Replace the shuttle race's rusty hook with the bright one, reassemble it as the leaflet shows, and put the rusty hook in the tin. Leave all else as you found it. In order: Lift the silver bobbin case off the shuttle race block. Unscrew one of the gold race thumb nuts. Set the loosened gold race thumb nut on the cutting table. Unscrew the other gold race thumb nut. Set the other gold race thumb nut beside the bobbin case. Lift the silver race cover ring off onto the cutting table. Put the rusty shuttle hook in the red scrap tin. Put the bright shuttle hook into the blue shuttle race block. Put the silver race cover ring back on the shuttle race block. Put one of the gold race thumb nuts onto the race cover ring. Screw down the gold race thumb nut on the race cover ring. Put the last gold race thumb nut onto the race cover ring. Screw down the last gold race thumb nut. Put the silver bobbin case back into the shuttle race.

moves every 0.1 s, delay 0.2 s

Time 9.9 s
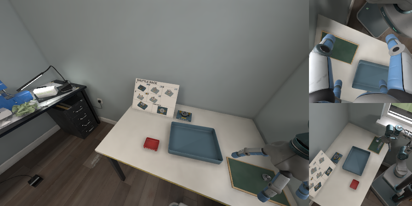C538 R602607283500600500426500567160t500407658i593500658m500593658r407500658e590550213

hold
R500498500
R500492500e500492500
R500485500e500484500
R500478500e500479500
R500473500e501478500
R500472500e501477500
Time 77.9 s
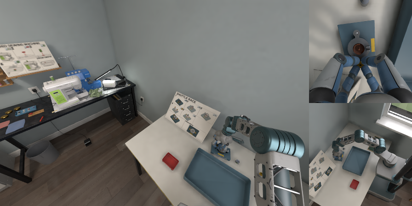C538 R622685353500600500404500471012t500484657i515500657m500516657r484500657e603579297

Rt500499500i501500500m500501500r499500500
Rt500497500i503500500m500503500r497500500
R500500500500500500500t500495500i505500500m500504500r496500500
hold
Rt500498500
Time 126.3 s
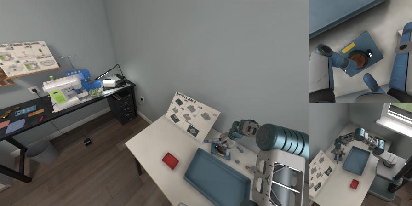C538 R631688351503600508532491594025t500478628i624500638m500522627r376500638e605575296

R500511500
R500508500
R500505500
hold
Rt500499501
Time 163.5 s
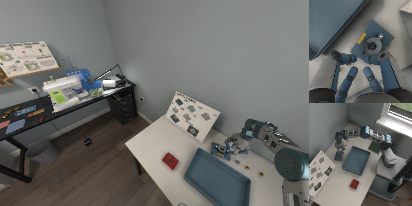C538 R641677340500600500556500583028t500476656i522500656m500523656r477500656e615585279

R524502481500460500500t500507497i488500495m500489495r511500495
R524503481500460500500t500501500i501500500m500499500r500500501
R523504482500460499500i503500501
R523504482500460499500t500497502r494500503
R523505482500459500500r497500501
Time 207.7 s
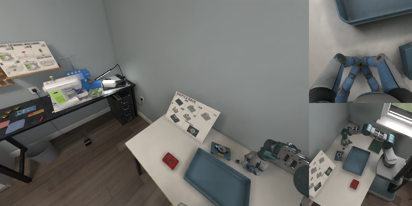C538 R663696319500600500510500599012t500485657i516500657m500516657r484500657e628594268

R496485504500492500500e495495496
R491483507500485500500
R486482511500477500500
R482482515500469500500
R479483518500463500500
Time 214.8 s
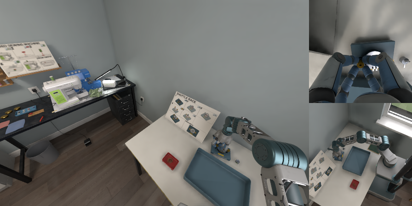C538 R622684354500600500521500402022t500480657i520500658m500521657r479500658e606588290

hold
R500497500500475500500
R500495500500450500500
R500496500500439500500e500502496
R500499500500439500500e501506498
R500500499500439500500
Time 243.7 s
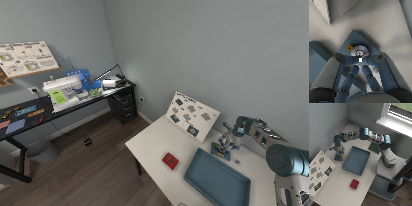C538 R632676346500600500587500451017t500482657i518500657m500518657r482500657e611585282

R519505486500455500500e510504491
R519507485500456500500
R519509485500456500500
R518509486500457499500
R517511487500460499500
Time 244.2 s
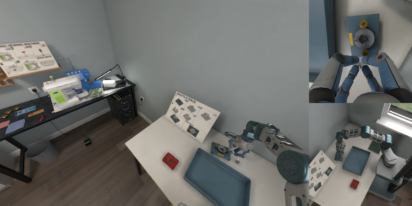C538 R642679338500600500596500529017t500482657i518500657m500518657r482500657e616586276

R516513487500464500500
R513514490500471500500e508509496
R509513493500479500500e506510497
R504511496500488500500e503508498
R502509499500494500500
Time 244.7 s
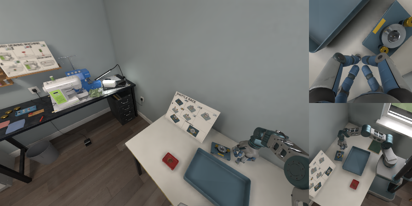C538 R651685331500600500556500583017t500482657i518500657m500518657r482500657e621589273

hold
R500501500
hold
hold
hold
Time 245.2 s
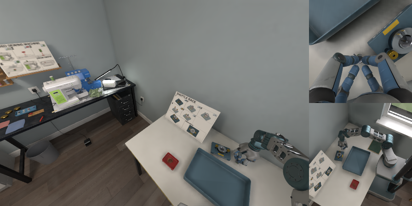C538 R652689330500600500545500589017t500482657i518500657m500518657r482500657e622591273

R501502501
R501503502500499500500
R501506502
R500508501
R500508500
R500506499
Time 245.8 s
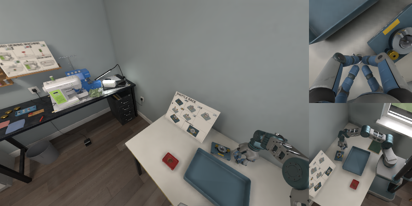C538 R653690331500600500545500590017t500482657i518500657m500518657r482500657e622592274

hold
R500501500
Rt500504500i496500500m500495500r505500500
hold
Rt500504500i496500500m500495500
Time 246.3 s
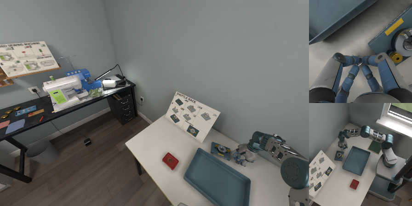C538 R653692330500600500545500589016t500483657i518500657m500518657r482500657e622593274

Ri501500500m500495500r500500499
Rt500499500m500495500
Rm500495500
Rt500502500i496500499m500497499r503500499
Rt500507497i489500495m500492495r510500496
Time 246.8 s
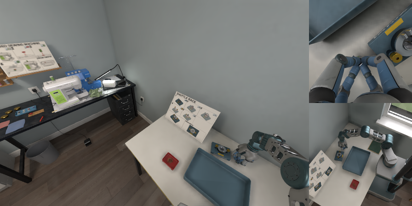C538 R653692331500600500545500589007t500486657i516500658m500512658r484500657e622593275

Rt500512494i483500491m500486490r516500492
Rt500511494i482500490m500484489r518500490
hold
Rt500506496
Rm500486491
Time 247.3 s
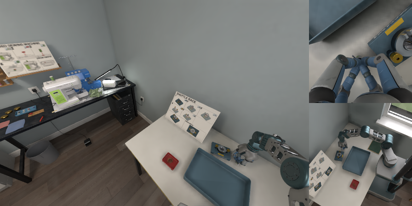C538 R653693330500600500545500589000t500491655i514500657m500508656r486500656e622594274

hold
Rt500506497
hold
R500499500
R500498500
R500496500
R500494500
R500491500
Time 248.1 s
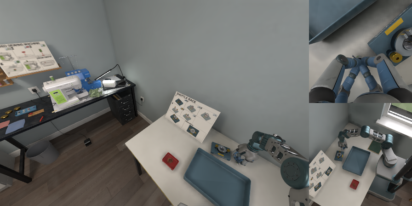C538 R653692331500600500545500589000t500491655i514500657m500508656r486500656e622593274

R500488499
R499484500
R498481502
R493478506
R487475512
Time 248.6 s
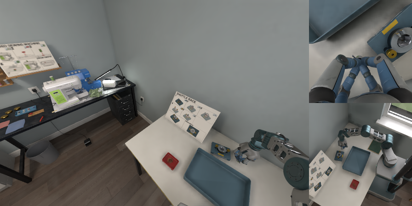C538 R653687331500600500545500589000t500491655i514500657m500508656r486500656e622590273

R479475519499501499500
R472477525499502499500
R469482528e483497515
R471487526500501500500e486502516
R475493523500501500500
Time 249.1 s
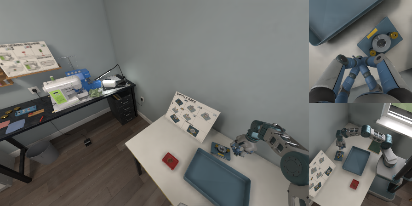C538 R644674338501600500546500589000t500491655i514500657m500508656r486500656e616584276

R479498519500501500500
R485502513i482501490m500487492r517501490
R492504507500501500500
R497504503
hold
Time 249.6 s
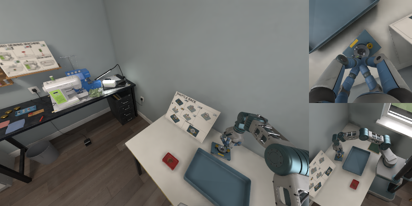C538 R632671349501600499547500588000t500491655i514500657m500508656r487500656e610585283

hold
R500500500
hold
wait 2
R500502500
R500504500500500501500
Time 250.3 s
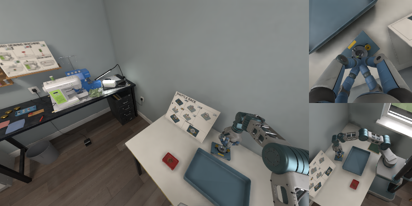C538 R631672350501600500548500588000t500491655i514500657m500508656r487500656e609586285

R500508499
R500511499
R499513500
R499512500
R500509500
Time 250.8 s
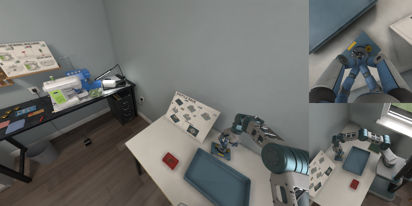C538 R631676350500600499548501588000t500491655i514500657m500508656r487500656e610587285

R501507500t500505497i482501489r518501490
R500505500
R500505500
R500504500
R500503500
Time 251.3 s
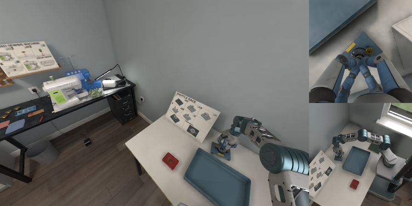C538 R631680350500600499548501588000t500491655i514500656m500508656r487500656e610589286

Ri482501490m501488493r518501490
Ri482501490r518501490
Ri482501490r518501490
Ri482501490r518501490
Ri482501490r518501490
Ri482501490r518501490
Rt500505498i481501490r518501490
R500501500i481501490m501488493r518501490
R500503500i481501489m501488493r518501490
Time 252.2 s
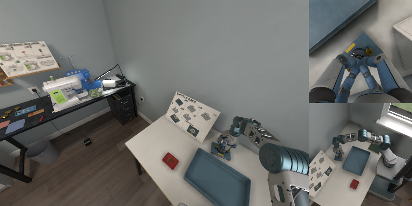C538 R631681350500600500548500588000t500491655i514500656m500508656r487500656e610590286

R500504500i481501489m501488493r518501490
R500505500t500505497i481501489m501487493r518501490
R500505500i481501489m501487493r518501490
R500504500i481501489m501487493r518501490
R500502500i481502488m501487492r518502489
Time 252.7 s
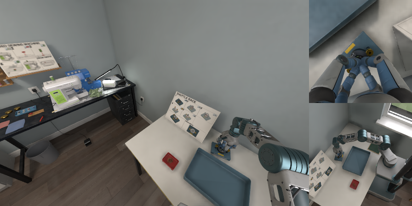C538 R631683350500600500548500588000t500491655i514500657m500508656r487500656e610591287

Ri481502488m501488492r518502489
Ri481502488m501488492r518502489
Ri481502489m501488493r518502490
Ri481502489m501488493r518502490
Ri481502489m501488493r518502490
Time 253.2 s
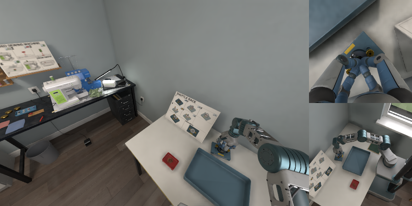C538 R631684350500600499548501588000t500491655i514500656m500508656r487500656e610591287

Ri481502489m501488493r518502490
Rt500504498i486501492m501491495r514501493
Rt500501500i495500498m500497499r505500498
R500498500t500499500i501500500m500501500r499500500
Rt500497500i503500500m500503500r497500500
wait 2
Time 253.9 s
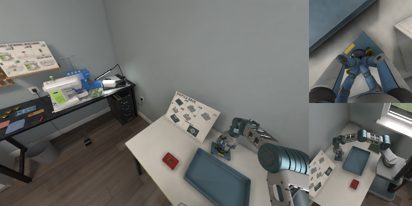C538 R631684350500600500548500588001t500490656i515500657m500510657r485500657e610591287

Rt500498500m500505500
Rt500496501m500505500
Rt500495502i500500501m500505501
Ri501500501m500504501r499500501
hold
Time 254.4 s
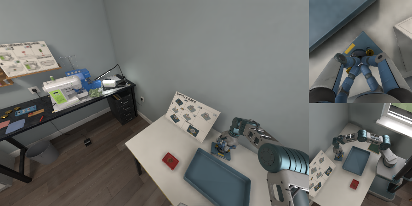C538 R631684350500600500548500588010t500486656i517500657m500515656r483500657e610591287

hold
R500498500t500499500
R500496500
R500493499
R500490499t500494500i506500500m500506500r494500500
R500484500t500482500i518500500m500518500r482500500e499496494
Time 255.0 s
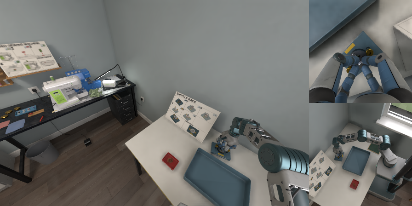C538 R631683350500600500548500588016t500482657i518500657m500518657r482500658e610590287

R500479500t500475500i529500500m500529500r471500500
R500473500t500470501i537500500m500537500r464500500
R500470500t500473500m500528500
R500471501r483500499
R500475500
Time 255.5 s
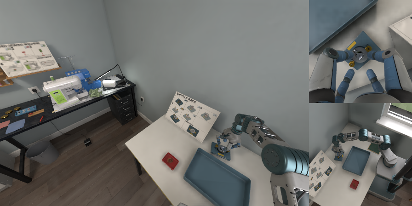C538 R631674350500600500548500588065t500458658i543500658m500543658r457500658e610587284

R500483500500500500500
R500489500
hold
hold
hold
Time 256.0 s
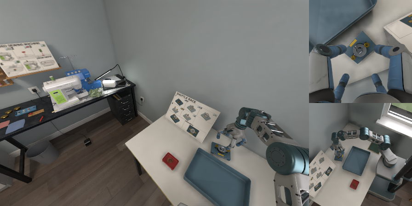C538 R631662350500600500548500588100t500440657i559500657m500559657r441500657e609582283

hold
hold
hold
hold
hold
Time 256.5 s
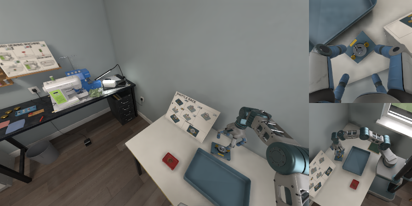C538 R631662350500600500548500588100t500440657i559500657m500559657r440500657e609582283

hold
hold
hold
hold
hold
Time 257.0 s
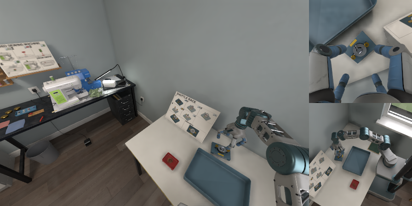C538 R631662350500600500548500588100t500440657i559500657m500559657r440500657e609582283

done
